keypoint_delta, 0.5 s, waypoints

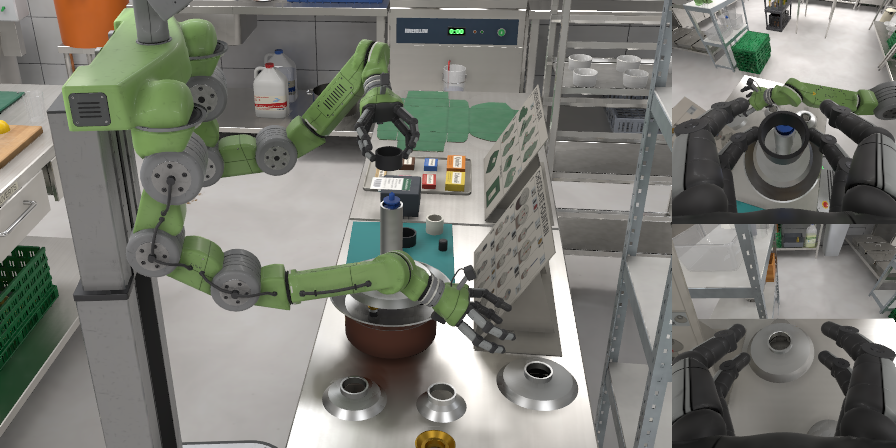R 309 1001 1366, 87 47 -10, -12 0 -99, 80, tips 18 -48 147, 18 48 147, -18 48 147, -18 -49 147. L 94 709 1601, 11 50 -86, -99 0 -13, 75, tips 19 46 147, 18 -45 147, -18 -34 148, -18 34 148. Base. Camera 1149, -1 48 87, 100 3 0

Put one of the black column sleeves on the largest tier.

R587560501502502499496502491t500499500i500500500m500500500r500500500 L515536448479501508480502490t500500500i500500500m500517497r500483497 B500500500
